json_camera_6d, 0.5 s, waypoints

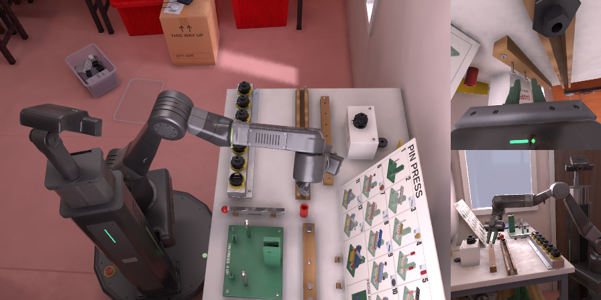R 306 13 1284, 43 -14 89, -86 -36 36, 22. Base. Camera 1155, -11 -56 -82
{"arm": {"position": [0.306, 0.013, 1.284], "rotation": [-0.274, 0.922, 0.273, -0.859, -0.362, 0.361], "gripper": 0.022}, "base": [0.000, 0.000, 0.000]}

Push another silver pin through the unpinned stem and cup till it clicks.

{"arm": {"position": [0.306, 0.010, 1.279], "rotation": [-0.275, 0.922, 0.272, -0.859, -0.362, 0.361], "gripper": 0.000}, "base": [0.000, 0.000, 0.000]}
